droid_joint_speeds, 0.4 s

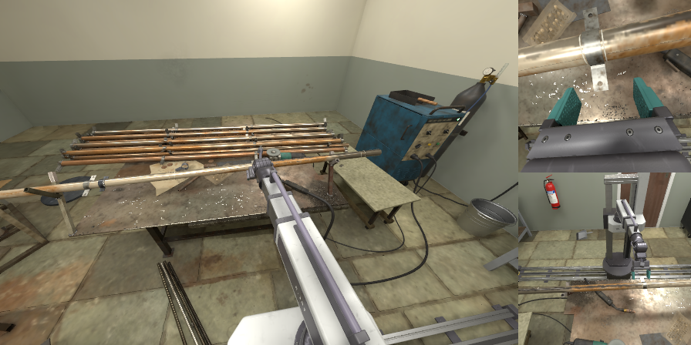R joints -7 73 73 -4 -51 6, 707 69 182, 63 3 -78, 4 -100 0, 84. Torso joints 574. Camera 40 158 746, 77 -11 -63, -14 -99 0

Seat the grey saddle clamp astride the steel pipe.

[0.00, 0.021, 0.021, -0.01, -0.01, 0.01, 0.58, 0.003]
